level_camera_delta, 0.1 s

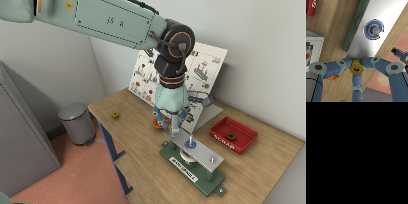R 25 372 376, -1 100 0, -84 -1 -54, 22, tips 0 -19 146, 17 9 145, -16 9 145. Base. Camera 486, -5 59 80, 100 9 0

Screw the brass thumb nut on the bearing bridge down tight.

R500499501500496500486t500502499i497499499m502498499 B500500500
